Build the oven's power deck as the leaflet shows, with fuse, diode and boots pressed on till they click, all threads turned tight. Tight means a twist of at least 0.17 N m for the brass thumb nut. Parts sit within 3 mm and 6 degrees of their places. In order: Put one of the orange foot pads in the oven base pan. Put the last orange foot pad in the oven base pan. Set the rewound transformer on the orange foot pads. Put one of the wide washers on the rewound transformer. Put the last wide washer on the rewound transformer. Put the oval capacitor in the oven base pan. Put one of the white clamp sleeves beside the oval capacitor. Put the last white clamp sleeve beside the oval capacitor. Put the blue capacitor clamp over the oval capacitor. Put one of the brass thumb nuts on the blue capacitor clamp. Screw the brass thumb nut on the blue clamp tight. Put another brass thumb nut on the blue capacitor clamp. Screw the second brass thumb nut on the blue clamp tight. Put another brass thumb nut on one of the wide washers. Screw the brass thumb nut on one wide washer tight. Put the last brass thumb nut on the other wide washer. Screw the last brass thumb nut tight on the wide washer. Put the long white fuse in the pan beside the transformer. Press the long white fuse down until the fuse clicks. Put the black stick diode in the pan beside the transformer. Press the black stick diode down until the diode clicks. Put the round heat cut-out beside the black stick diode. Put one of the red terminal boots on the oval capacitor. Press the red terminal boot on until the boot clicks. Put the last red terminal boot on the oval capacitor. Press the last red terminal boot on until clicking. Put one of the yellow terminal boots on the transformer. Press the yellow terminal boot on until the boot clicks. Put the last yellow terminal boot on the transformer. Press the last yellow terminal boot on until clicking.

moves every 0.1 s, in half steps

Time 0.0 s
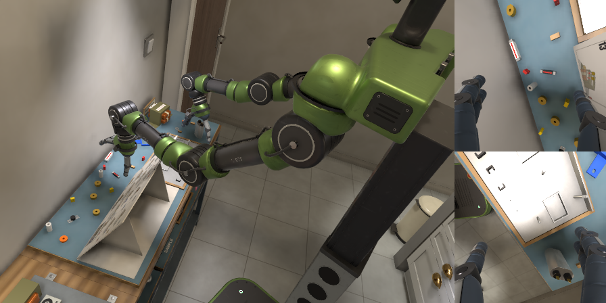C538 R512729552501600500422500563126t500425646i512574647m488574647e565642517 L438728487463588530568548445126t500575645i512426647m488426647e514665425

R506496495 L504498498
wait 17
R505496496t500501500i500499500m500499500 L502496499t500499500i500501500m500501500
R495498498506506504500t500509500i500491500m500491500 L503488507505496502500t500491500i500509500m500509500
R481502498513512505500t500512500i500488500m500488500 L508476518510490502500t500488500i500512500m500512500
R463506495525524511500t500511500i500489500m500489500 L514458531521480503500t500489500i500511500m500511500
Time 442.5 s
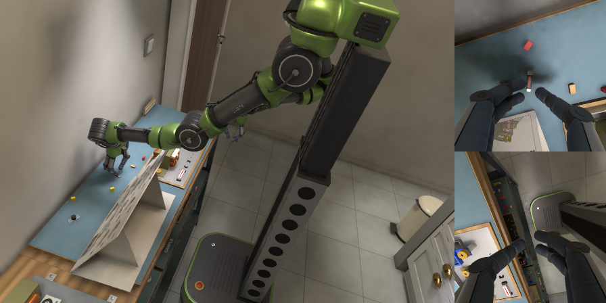C538 R552725548500600500592500461012t500485645i512514647m488514647e646652573 L439746490500600501557499582014t500516645i512485646m488485647e507657456

hold
L502500498
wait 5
L502498498
hold
hold
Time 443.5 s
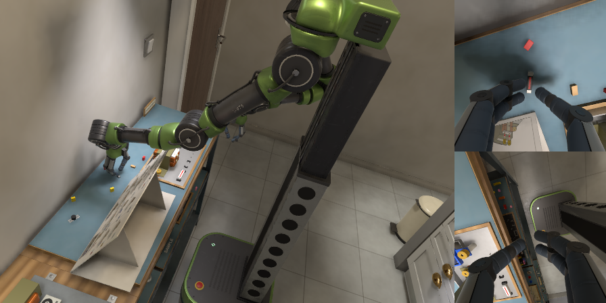C538 R552725548500600500592500461012t500485645i512514647m488514647e646652573 L439746490500600501557500582014t500516645i512485646m488485647e506657456

L502508496500498500500
L502518496498494498500
L502524496
L502522498
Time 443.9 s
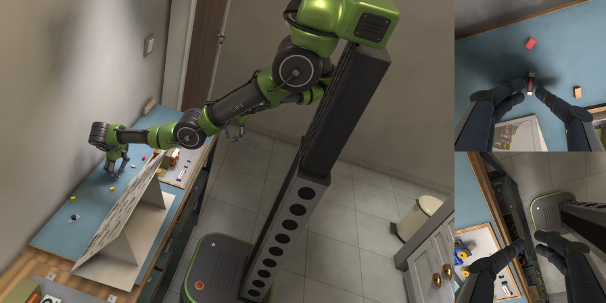C538 R552725548500600500592500461012t500485645i512514647m488514647e646652573 L439749489500600500556500583014t500516645i512485646m488485647e505656456

L502518498
L504514498
hold
hold
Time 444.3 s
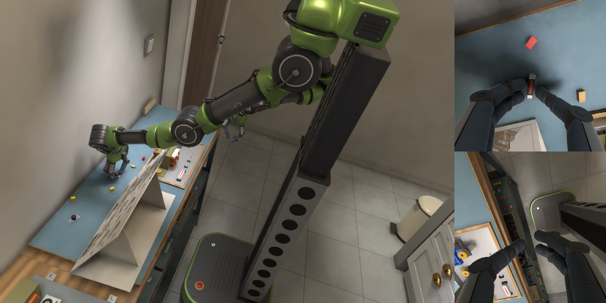C538 R552725548500600500592500461012t500485645i512514647m488514647e646652573 L439751489501600500555500583014t500516645i512485646m488485647e503654456

L502500500
Lt500496500i500504500m500504500
Lm500505500
Lt500495500i500505500
Lt500495500i500505500m500505500
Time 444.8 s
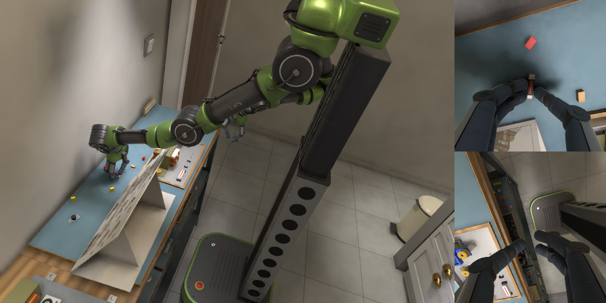C538 R552725548500600500592500461012t500485645i512514647m488514647e646652573 L439751489501600500555500583008t500513646i512488647m488488647e503654456

Lt500495500i500505500m500505500
Lt500498499i500501499m500501499
Lt500495497i500503498m500503498
Lt500494497i500504498m500504498
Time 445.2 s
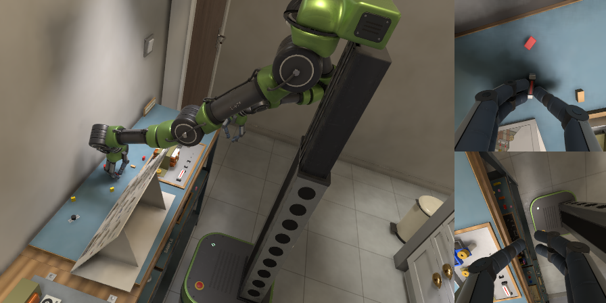C538 R552725548500600500592500461012t500485645i512514647m488514647e646652573 L439751490501600500555500583006t500513646i512490647m488489647e503654456

hold
hold
L502492498
L502480498500500502500
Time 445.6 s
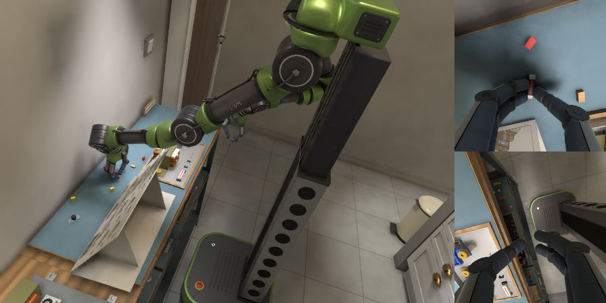C538 R552725548500600500592500461012t500485645i512514647m488514647e646652573 L439751489501600500555500583005t500512645i512490646m488490647e503654456

L502458498502502504500
L504436498502510508500
L510414500504530516500
L516402504506554526500
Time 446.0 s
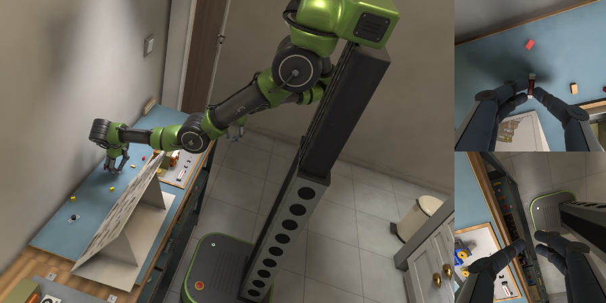C538 R552725548500600500592500461012t500485645i512514647m488514647e646652573 L439743489497600501559501581005t500512645i512490647m488490647e510660455

L524410510506578534500
L532424514502594538500
L540444516496602542500
L546456520492606544500
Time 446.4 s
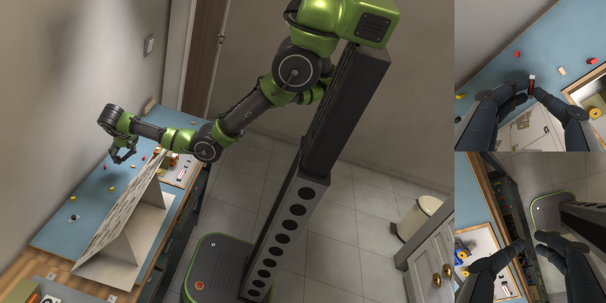C538 R552725548500600500592500461012t500485645i512514647m488514647e646652573 L443731491480598508587514548005t500512645i512490647m488490647e521666454

L552468522488604546500
L558474524484604548500
L562478526480604546500
L564480526476604542500
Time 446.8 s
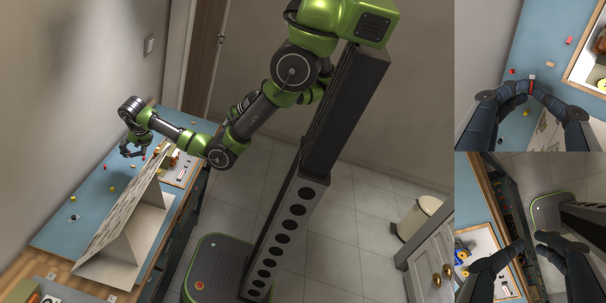C538 R552725548500600500592500461012t500485645i512514647m488514647e646652573 L450726495463591517592539495005t500512645i512490647m488490647e534671453

L566482528470604536500
L568484530466604530500
L572486530462604528500
L574488532460602528500
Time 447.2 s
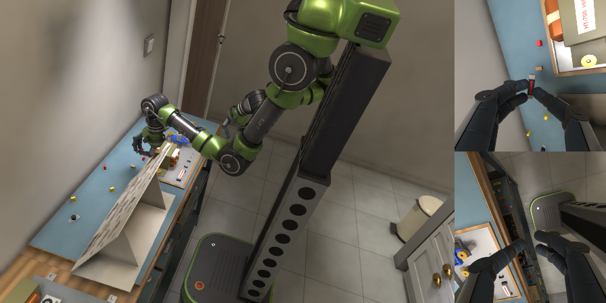C538 R552725548500600500592500461012t500485645i512514647m488514647e646652573 L460724500458587525566548442005t500512645i512490647m488490647e545674452

L578490532460602528500
L580490532460602528500
L580492532460602526500
L580494532460604524500
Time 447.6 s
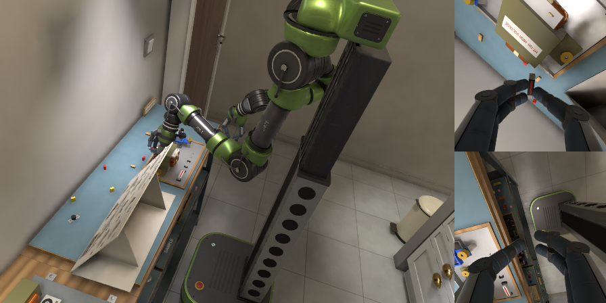C538 R552725548500600500592500461012t500485645i512514647m488514647e646652573 L470723505460587528525540412005t500512645i512490647m488490647e555676448

L580496534460604522500
L578498534460604520500
L578500534460604518500
L576502532460604516500
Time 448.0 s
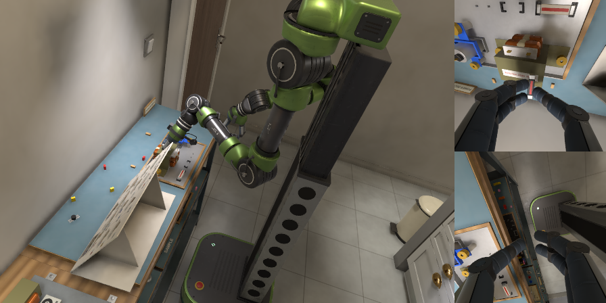C538 R552725548500600500592500461012t500485645i512514647m488514647e646652573 L484722511467589530463517409005t500512645i512490647m488490647e561676442

L574506532460604512500
L572508532460606510500
L570514532460606506500
L566520532460606502500
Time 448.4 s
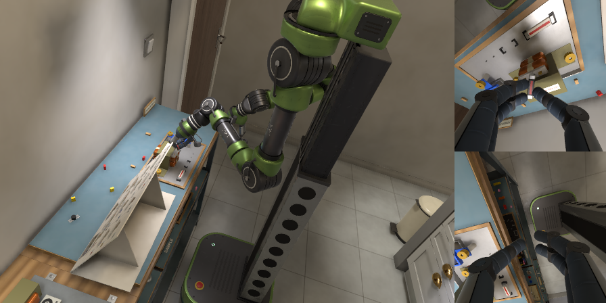C538 R552725548500600500592500461012t500485645i512514647m488514647e646652573 L495723516478594526419497441005t500512645i512490647m488490647e564676437

L560530530460606498500
L556542528460606496500
L548560526462600492500
L538576522464590488500
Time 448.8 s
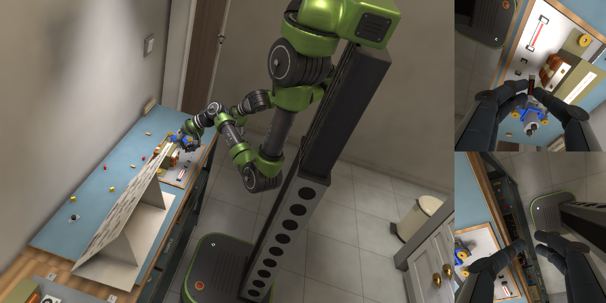C538 R552725548500600500592500461012t500485645i512514647m488514647e646652573 L504729521491599513401492494005t500512645i512490647m488490647e564676437

L526588516472566488500
L514590508480542490500
L508578502488520494500
L504558500494508496500
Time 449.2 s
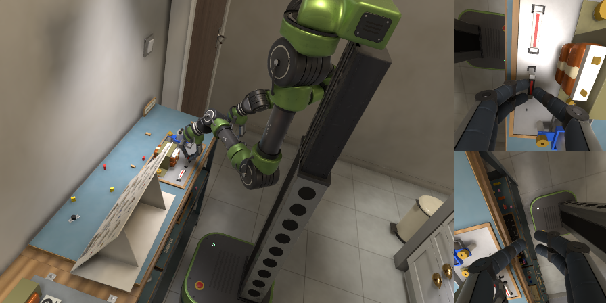C538 R552725548500600500592500461012t500485645i512514647m488514647e646652573 L508743523499600501403499524005t500512645i512490647m488490647e562676441

L502536498
hold
hold
hold
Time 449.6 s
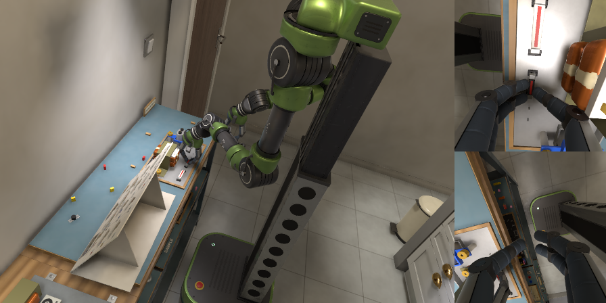C538 R552725548500600500592500461012t500485645i512514647m488514647e646652573 L508747523500600500403500525005t500512645i512490647m488490647e562676442

hold
L500500500504498500500
L500502500506498502500
L500504498506498502500
L500506498
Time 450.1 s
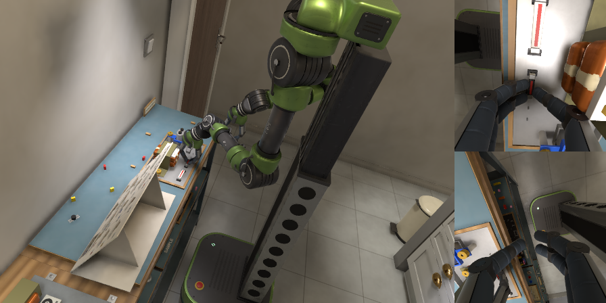C538 R552725548500600500592500461012t500485645i512514647m488514647e646652573 L508748523499600503403499524005t500512645i512490647m488490647e562676441

L500506498
L500506498
Lt500496499i500505498m500505498
hold
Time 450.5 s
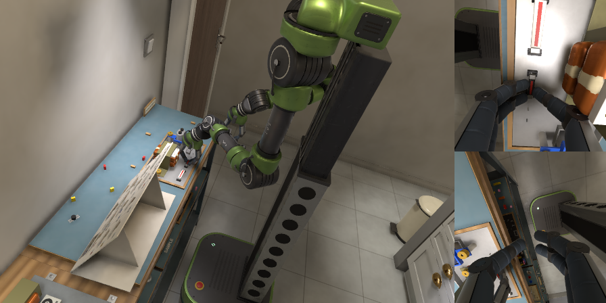C538 R552725548500600500592500461012t500485645i512514647m488514647e646652573 L508748523499600503403498524005t500512645i512490646m488490647e562676441

hold
hold
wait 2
L498502498
hold
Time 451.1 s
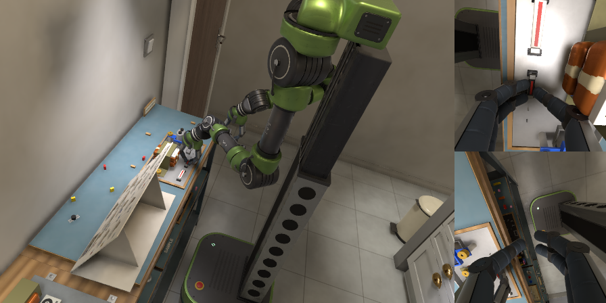C538 R552725548500600500592500461012t500485645i512514647m488514647e646652573 L508748523499600503403498524005t500512646i512490646m488490646e562676441

hold
L500500498
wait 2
L500498498
L500496498
L500492498
hold
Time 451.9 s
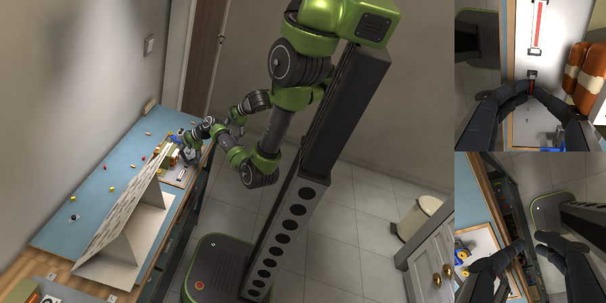C538 R552725548500600500592500461012t500485645i512514647m488514647e646652573 L508748523499600503403498524005t500512646i512490646m488490646e562676441

L500492498
hold
hold
hold
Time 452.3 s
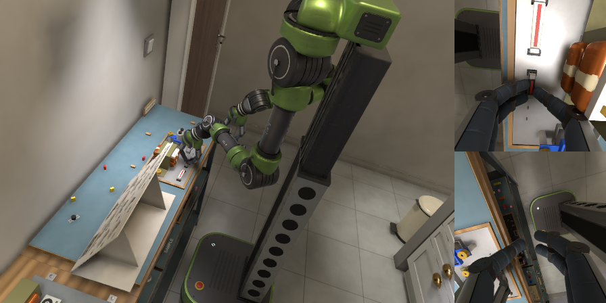C538 R552725548500600500592500461012t500485645i512514647m488514647e646652573 L508747523499600503403498524005t500512646i512490646m488490646e562676441

hold
L500500498502498500500
L502502498
hold
L502504496502500498500
L502506496
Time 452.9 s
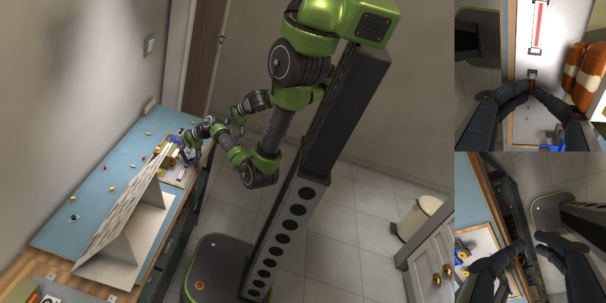C538 R552725548500600500592500461012t500485645i512514647m488514647e646652573 L508748523499600504403498523005t500513646i512490646m488490646e562676440

hold
L500504498
L500502498t500494498i500503499m500503499
hold
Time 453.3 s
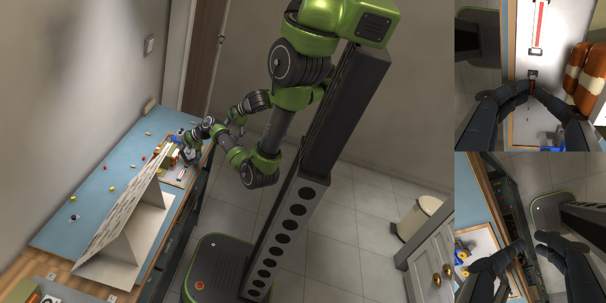C538 R552725548500600500592500461012t500485645i512514647m488514647e646652573 L508748523500600504403499524005t500512646i512490646m488490646e562676440

hold
Lt500497499i500502499m500502499
Lt500501500i500501500m500501500
Lt500502500i500499500m500499500
